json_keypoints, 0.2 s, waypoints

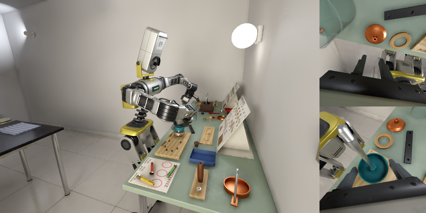R 260 30 884, -48 47 -74, 70 72 0, 92. L 212 286 941, -45 0 -89, 1 -100 0, 37. Base. Camera 549 -974 1314, -38 89 -26, 92 38 -5
{"right": {"points": [317.8, -25.5, 973.1, 221.3, -9.6, 883.8, 299.2, 70.6, 883.9]}, "left": {"points": [265.8, 286.3, 1047.9, 212.0, 257.3, 940.7, 211.7, 314.3, 940.7]}, "base": [0.0, 0.0, 0.000]}

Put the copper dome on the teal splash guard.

{"right": {"points": [317.9, -25.3, 981.1, 221.4, -9.6, 891.9, 299.2, 70.6, 891.8]}}
